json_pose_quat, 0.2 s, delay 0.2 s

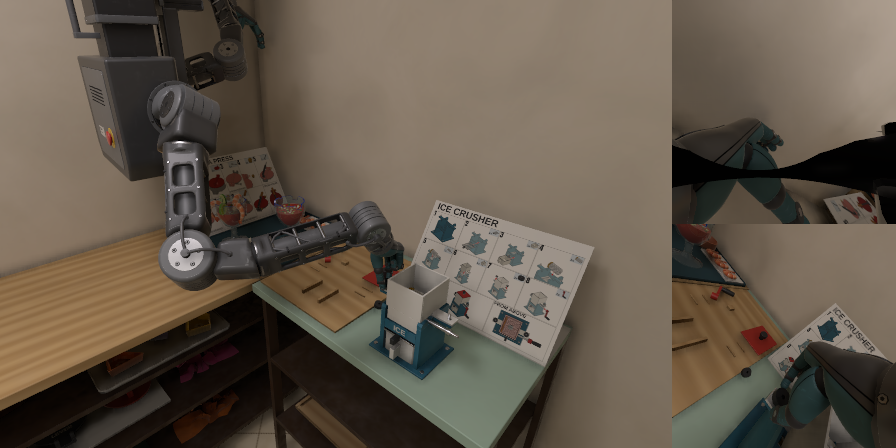R 352 -560 1019, 5 -11 -99, 92 39 1, 17, tips 15 25 125, 16 69 125, 7 44 70, -10 41 62. L 532 393 1544, 0 0 -100, -100 0 0, 96, tips 15 12 123, 21 -106 124, 4 -106 125, -13 -107 122. Base. Camera -262 -1113 1551, 57 70 -42, 77 -63 0
{"right": {"position": [0.352, -0.560, 1.019], "rotation": [0.052, 0.550, 0.833, -0.031], "gripper": 0.017, "thumb": [0.015, 0.025, 0.125], "index": [0.016, 0.069, 0.125], "middle": [0.007, 0.044, 0.070], "ring": [-0.010, 0.041, 0.062]}, "left": {"position": [0.532, 0.393, 1.544], "rotation": [0.000, -0.707, 0.707, 0.000], "gripper": 0.096, "thumb": [0.015, 0.012, 0.123], "index": [0.021, -0.106, 0.124], "middle": [0.004, -0.106, 0.125], "ring": [-0.013, -0.107, 0.122]}, "base": [0.000, 0.000, 0.000]}

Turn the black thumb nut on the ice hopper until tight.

{"right": {"gripper": 0.002, "thumb": [0.001, 0.036, 0.124], "index": [0.031, 0.059, 0.124], "middle": [0.007, 0.044, 0.069], "ring": [-0.010, 0.041, 0.061]}}
